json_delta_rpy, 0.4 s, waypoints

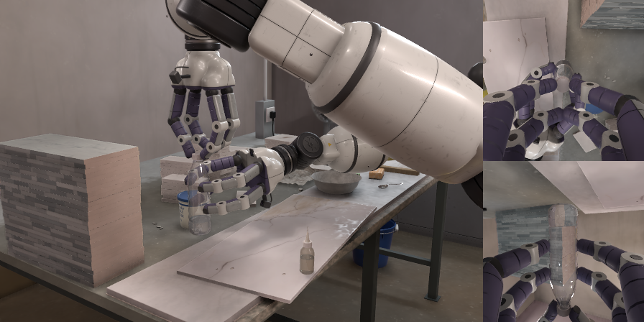R 684 514 129, 6 98 -20, -100 7 0, 45, tips 30 -35 233, 29 35 234, -29 35 234, -29 -36 234. L 696 495 240, 0 1 -100, 95 32 0, 20, tips 30 22 234, 29 -24 234, -29 -9 229, -29 10 229. Camera -329 1158 501, 77 -59 -23, -61 -80 -1

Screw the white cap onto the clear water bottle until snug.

{"right": {"position": {"x": -0.2, "y": -0.4, "z": 1.3}, "rotation": {"roll": 0.2, "pitch": -0.1, "yaw": 0.0}, "grip": 0.15, "thumb": {"thumb_x": -0.1, "thumb_y": 14.5, "thumb_z": -4.6}, "index": {"index_x": 0.0, "index_y": -22.7, "index_z": -7.8}, "middle": {"middle_x": 0.0, "middle_y": -23.4, "middle_z": -7.7}, "ring": {"ring_x": 0.0, "ring_y": 22.2, "ring_z": -7.0}}, "left": {"position": {"x": -22.1, "y": 0.6, "z": -1.6}, "rotation": {"roll": -0.5, "pitch": 0.2, "yaw": -45.8}, "grip": 0.03, "thumb": {"thumb_x": -0.1, "thumb_y": -29.1, "thumb_z": -13.6}, "index": {"index_x": 0.0, "index_y": 42.1, "index_z": -20.4}, "middle": {"middle_x": 0.0, "middle_y": 26.2, "middle_z": -13.6}, "ring": {"ring_x": 0.0, "ring_y": -26.2, "ring_z": -13.5}}}
